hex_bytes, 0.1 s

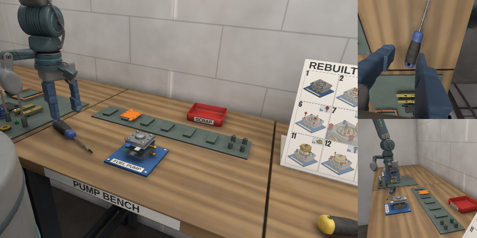R -328 303 617, 0 100 0, -65 0 -76, 47. Base. Camera 372, 3 43 90, 100 -7 0

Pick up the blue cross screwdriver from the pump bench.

80080080080080080079A800800800
